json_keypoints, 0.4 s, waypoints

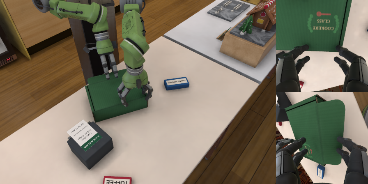R 425 19 920, 48 5 -87, -88 0 -48, 84, tips 19 -51 146, 18 49 147, -18 51 147, -18 -51 147. L 589 90 910, 0 -1 -100, -9 100 -1, 71, tips 19 44 147, 18 -43 146, -18 -44 147, -18 44 147. Base. Camera 1140 -45 1570, -65 17 -74, 26 96 -1
{"right": {"points": [367.3, 12.8, 1024.7, 470.6, 18.6, 944.8, 379.9, 18.6, 894.7], "thumb": [18.5, -50.8, 146.4], "index": [18.4, 48.8, 146.5], "middle": [-18.4, 50.8, 146.6], "ring": [-18.4, -51.3, 146.7]}, "left": {"points": [588.5, 90.7, 1030.2, 584.5, 135.1, 909.8, 592.7, 44.0, 910.7], "thumb": [18.5, 44.1, 146.7], "index": [18.4, -43.3, 146.4], "middle": [-18.4, -43.6, 147.0], "ring": [-18.4, 44.0, 146.6]}, "base": [0.0, 0.0, 0.000]}

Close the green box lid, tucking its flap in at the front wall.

{"right": {"points": [351.1, -0.8, 1009.8, 463.0, -4.9, 940.9, 376.0, 19.6, 882.3], "thumb": [18.5, -50.9, 146.4], "index": [18.4, 53.3, 146.5], "middle": [-18.4, 51.6, 146.6], "ring": [-18.4, -50.8, 146.7]}, "left": {"points": [587.7, 90.0, 1026.3, 583.3, 137.2, 906.4, 591.9, 43.3, 906.3], "thumb": [18.5, 44.4, 146.5], "index": [18.4, -46.2, 147.4], "middle": [-18.4, -43.9, 147.0], "ring": [-18.4, 43.7, 147.1]}, "base": [0.0, -0.1, 0.000]}
